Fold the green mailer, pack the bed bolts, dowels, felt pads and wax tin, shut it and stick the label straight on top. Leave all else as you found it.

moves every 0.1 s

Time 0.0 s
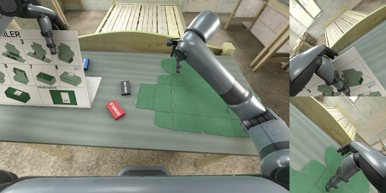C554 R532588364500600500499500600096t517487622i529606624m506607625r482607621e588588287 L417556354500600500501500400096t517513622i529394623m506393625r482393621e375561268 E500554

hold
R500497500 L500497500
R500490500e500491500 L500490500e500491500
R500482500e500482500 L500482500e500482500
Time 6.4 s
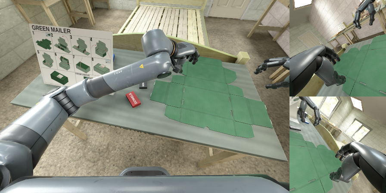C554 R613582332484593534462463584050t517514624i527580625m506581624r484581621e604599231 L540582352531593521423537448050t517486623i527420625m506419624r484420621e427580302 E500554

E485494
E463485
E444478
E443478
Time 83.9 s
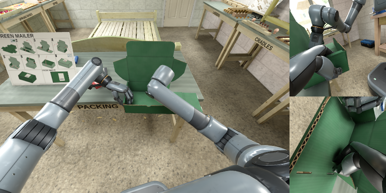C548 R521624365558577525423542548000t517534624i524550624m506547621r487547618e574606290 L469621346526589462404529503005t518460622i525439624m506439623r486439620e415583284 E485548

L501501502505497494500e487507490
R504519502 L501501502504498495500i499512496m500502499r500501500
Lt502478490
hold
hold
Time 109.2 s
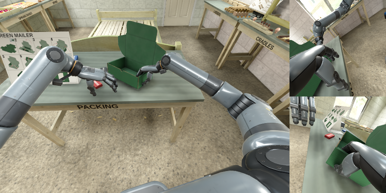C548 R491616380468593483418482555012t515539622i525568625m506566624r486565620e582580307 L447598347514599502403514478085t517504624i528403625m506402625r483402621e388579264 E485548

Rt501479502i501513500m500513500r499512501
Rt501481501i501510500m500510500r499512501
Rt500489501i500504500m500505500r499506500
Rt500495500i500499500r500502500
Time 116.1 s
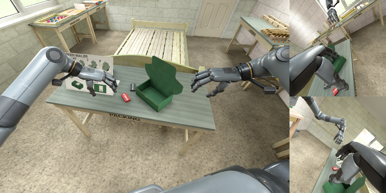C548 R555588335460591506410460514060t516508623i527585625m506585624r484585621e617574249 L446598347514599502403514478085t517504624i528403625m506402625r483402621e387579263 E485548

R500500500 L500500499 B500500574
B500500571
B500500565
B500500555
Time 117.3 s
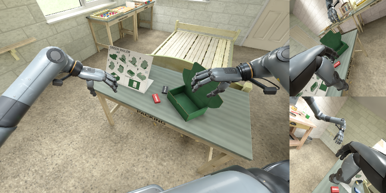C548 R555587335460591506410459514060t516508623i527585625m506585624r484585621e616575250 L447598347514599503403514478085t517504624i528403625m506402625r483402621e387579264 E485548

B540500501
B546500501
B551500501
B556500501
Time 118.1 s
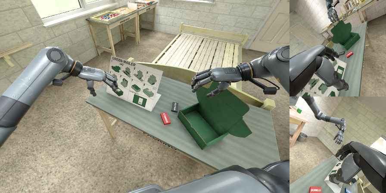C548 R555588335460591506410460514060t516508623i527585625m506585624r484585621e617575249 L447598347514599502403514478085t517504624i528403625m506402625r483402621e387579264 E485548

B571500500
B571500501
B571500501
B569500501
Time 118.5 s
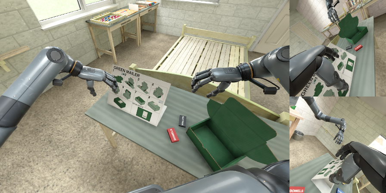C548 R555588335460591506410460514060t516508623i527585625m506585624r484585621e618575245 L447598347514599502403514478085t517504624i528403625m506402625r483402621e388579260 E485548

B567500500
B564500500
B559500500
B554500501
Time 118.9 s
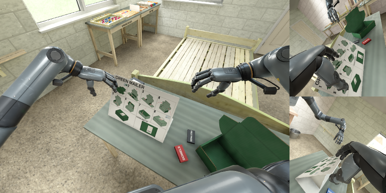C548 R555588335460591505410460514060t516508623i527585625m506585624r484585621e618574245 L447599347514599502403514478085t517504624i528403625m506402625r483402621e388579260 E485548

R500499498 B548500501
B541500500
B534500500
B527500500
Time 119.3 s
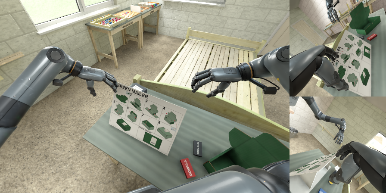C548 R555588335460592505410460514060t516508623i527585625m506585624r484585621e617574247 L447599347514599502403514478085t517504624i528403625m506402625r483402621e388579261 E485548

B520500500
B512500500
B504500499
B500500493
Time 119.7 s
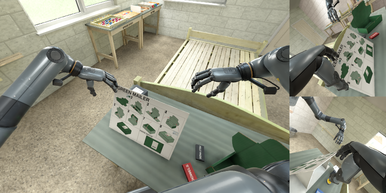C548 R555588335460592505410460514060t516508623i527585625m506585624r484585621e617574248 L447599347514599502403514478085t517504624i528403625m506402625r483402621e388579263 E485548

B499500484
B500500472
R502501501500501501500 B500500461
R502501501 B500500452
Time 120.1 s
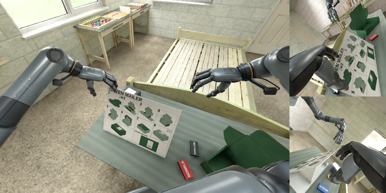C548 R555588335460591506410459515060t516508623i527585625m506585624r484585621e616575251 L447598347514599502403514478085t517504624i528403625m506402625r483402621e387579261 E485548

L502500501 B500500445
B500500439
L501499499500501500500 B500500433
B500500427
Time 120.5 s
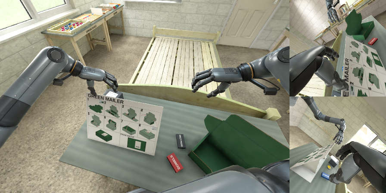C548 R555588335459591506410459515060t516508623i527585625m506585624r484585621e616575252 L447598347514599502403514479085t517504624i528403625m506402625r483402621e386579261 E485548

R501500500 B500500422
L501500500 B500500419
B500500418
B500500419
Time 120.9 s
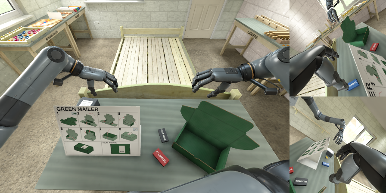C548 R556588335459591506410459515060t516508623i527585625m506585624r484585621e615575252 L447598347514599502403514479085t517504624i528403625m506402625r483402621e386579260 E485548

B500500419
B500500422
B500500426
B500500431
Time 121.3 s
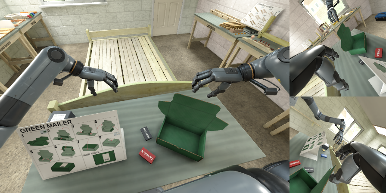C548 R556588335459591506410459515060t516508623i527585625m506585624r484585621e617575248 L447598347514599502403514479085t517504624i528403625m506402625r483402621e388579264 E485548

B500500438
B500500446
B500500454
R498500500 L498500500 B500500462
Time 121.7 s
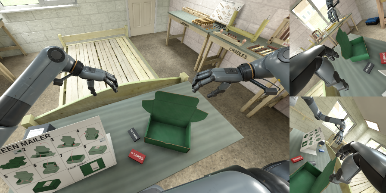C548 R556588335459591506410459515060t516508623i527585625m506585624r484585621e616575250 L447598347514599502403514479085t517504624i528403625m506402625r483402621e387579262 E485548

B500500472
L498500499 B500500483
R498499500 L498500499500499500500 B500500493
hold
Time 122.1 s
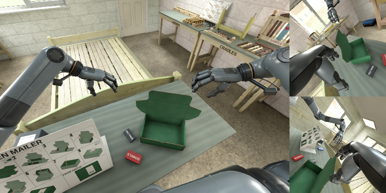C548 R555588335459591506410459515060t516508623i527585625m506585624r484585621e616575248 L447598347514599502403514478085t517504624i528403625m506402625r483402621e387579264 E485548

hold
hold
hold
hold
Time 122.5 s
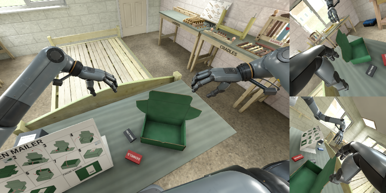C548 R555588335459591506410459515060t516508623i527585625m506585624r484585621e617575248 L447598347514599502403514478085t517504624i528403625m506402625r483402621e388579264 E485548

Le496493500
Le489480499
L500499500e484466499
Le485462499
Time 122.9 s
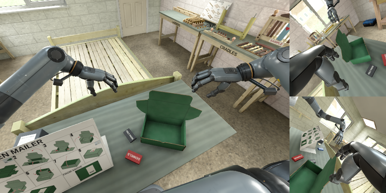C548 R555587335459591506410459515060t516508623i527585625m506585624r484585621e617575248 L447598347513599502403514478085t517504624i528403625m506402625r483402621e384571263 E485548

L500500500e489462501
Le492464501
L500500499e495464502
L500500499e497467501
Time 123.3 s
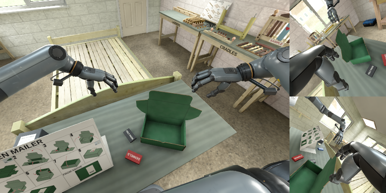C548 R555588335459591506410459515060t516508623i527585625m506585624r484585621e617575248 L447598347514599502403514478085t517504624i528403625m506402625r483402621e380555263 E485548

Le500467503
L500500500500501500500e503466504
L500500500e504470503
Le503479501
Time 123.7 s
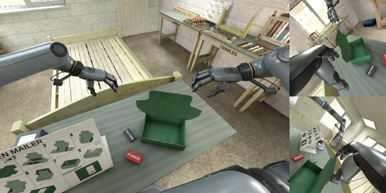C548 R555587335459591506410459515060t516508623i527585625m506585624r484585621e617575249 L447598347514599502403514479085t517504624i528403625m506402625r483402621e380541265 E485548

hold
hold
hold
L481508503498495501500t500495500i500505500m500505500r500504500
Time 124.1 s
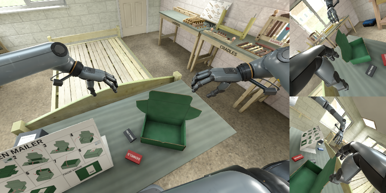C548 R555588335459591506410459515060t516508623i527585625m506585624r484585621e617575249 L447598347514599502403514478085t517504624i528403625m506402625r483402621e381539265 E485548

L462516507496491502500
L453520508495489502500t500495500i500504500m500505500r500504500
L454520508495489502500t500497500m500501500r500503500e497504496
L455523506495489502500t500491501i500505501m500503500e498503497
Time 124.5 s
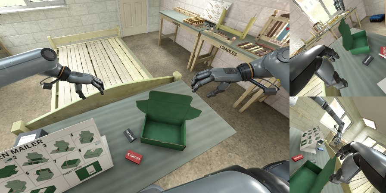C548 R555587335459591506410459515060t516508623i527585625m506585624r484585621e617575248 L429606350511599498407510463074t517498624i528408625m506408625r483407621e379541262 E485548

L458524504496490502500t500498500i500501500m500501500r500502500
L462530500496492502500t500495500i500503500m500502500
L465534497497493502500t500504499i500499499m500500499
L468538494498494502500m500500499
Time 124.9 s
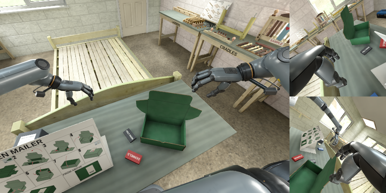C548 R555587335459591506410459515060t516508623i527585625m506585624r484585621e617575248 L410620350509599493413505450069t517495624i527410625m506409624r483409621e378546261 E485548

L471539493498495501500m500499500
L473540492498496501500i500499500m500500501e501515500
L473540491498496501500
L473540492499495501500
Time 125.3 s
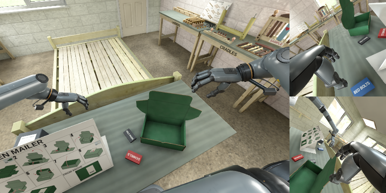C548 R555588335459591506410459515060t516508623i527585625m506585624r484585621e617575248 L399636347509599491416503445072t517497623i528409625m506409625r483409621e378554261 E485548

L472541491498495501500
L472539492498496501500
L474537492499496501500
L484524495
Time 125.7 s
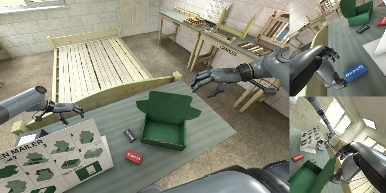C548 R555588335459591506410459515060t516508623i527585625m506585624r484585621e617575248 L387655343509599489421500439072t517497623i528409625m506409625r483409621e381565262 E485548

L494508498500499501500
hold
hold
hold
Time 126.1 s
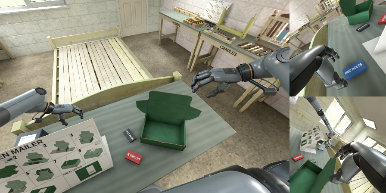C548 R555588335459591506410459515060t516508623i527585625m506585624r484585621e616575248 L386655343508599489421500439072t517497623i528409625m506409625r483409621e381566262 E485548

hold
L500499500
hold
L501499500
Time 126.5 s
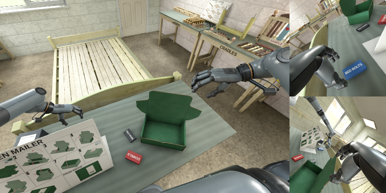C548 R555588335459591506410459515060t516508623i527585625m506585624r484585621e617575248 L386655343508599489421500439072t517497623i528409625m506409625r483409621e381566262 E485548

hold
hold
L507508492t500496500i500504500m500503500r500502500e496497496
L514517484t500494500i499506500m500505500r500505500
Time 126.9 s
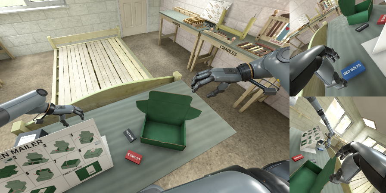C548 R555588335459591506410459515060t516508623i527585625m506585624r484585621e617575248 L388657341508599489421500439068t517496623i527411625m506411625r484410621e380565261 E485548

L516522480m500505500
L515524482t500496500m500501499r500504500
L510528487500499500500t500491500i500504500m500502499
L506529494t500499500i500501500m500501500
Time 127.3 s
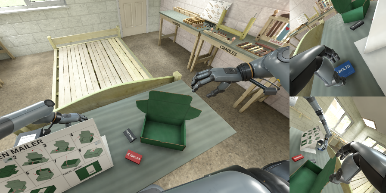C548 R555587335459591506410459515060t516508623i527585625m506585624r484585621e617575249 L393667335508599489421500438058t517490623i527416625m506414624r484415621e379568258 E485548

L502524498t500502500
L501517499
L500508500i500499500
hold
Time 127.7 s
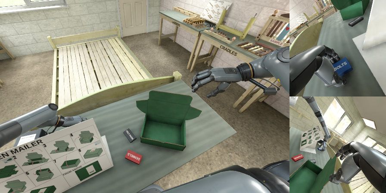C548 R555587335459591506410459515060t516508623i527585625m506585624r484585621e616575249 L394674334509599489421500438059t517491623i527416625m506415624r484415621e381574259 E485548

hold
L500502499
Lt500496500i500503500m500502500r500503500e501497503
L500501499t500494500i499505500m500505500r500505500
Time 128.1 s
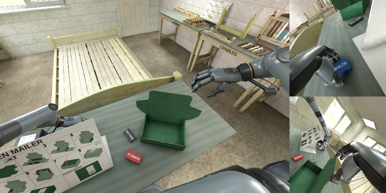C548 R555588335459591506410459515060t516508623i527585625m506585624r484585621e617575249 L394674334508599489421500438057t517489623i527417625m506416624r484417621e382573259 E485548

L500500500i500505500r500505500
Lt500495500i500505500m500505500r500505500
Lt500496500i500505500m500504500r500505500
Lt500496500i500505500m500504500r500505500
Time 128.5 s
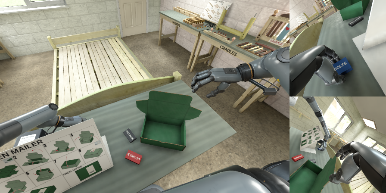C548 R555588335459591506410459515060t516508623i527585625m506585624r484585621e617575248 L394674334508599489421500438045t517483623i526424625m506421624r485423621e382573260 E485548

Lt500497500i500505500m500504500r500505500
Lt500497500i500505500m500504500r500505500
Lt500501500i500499500m500504500r500502500
L499500499i500499500m500504500r500499500
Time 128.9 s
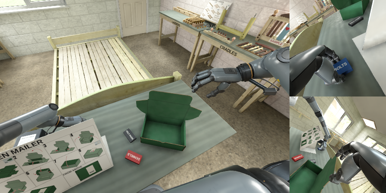C548 R555588335459591506410459515060t516508623i527585625m506585624r484585621e617575248 L394674334508599489421500438041t517483624i526425625m506426624r485426621e382573260 E485548

Lm500504501r500499500
Lt500498500i500501500m500499500r500501500
Lt500494500i500504500m500500499
hold
Lm500502500r500502499
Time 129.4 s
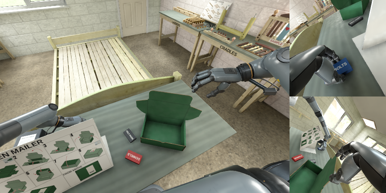C548 R555588335459591506410459515060t516508623i527585625m506585624r484585621e617575248 L394674334508599489421500438040t517482624i526426625m506426624r485426621e382573259 E485548

L500496500t500495499i500503499
L500488500
L500478500t500494499m500502500r500501500
L500469500
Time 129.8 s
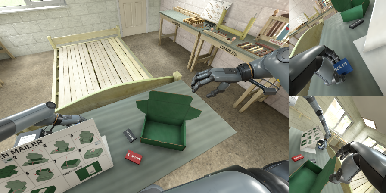C548 R555588335459591506410459515060t516508623i527585625m506585624r484585621e617575248 L394668334508599489421499438039t517482623i526427624m506427624r485427621e379569257 E485548

L502460501
L506451504e488469492
L514449508e492468497
L522452512e496471499
